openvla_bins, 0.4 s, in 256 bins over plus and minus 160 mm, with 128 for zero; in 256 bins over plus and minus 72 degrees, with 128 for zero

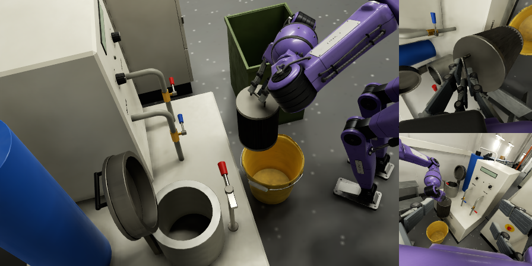R 286 -750 1183, -51 85 -16, -82 -43 37, 128. L 203 -136 1237, -45 79 42, 68 0 74, 7. Camera 1701, -12 -59 -80

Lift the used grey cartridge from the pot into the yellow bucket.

128 128 128 128 128 128 255 167 149 190 129 129 130 0
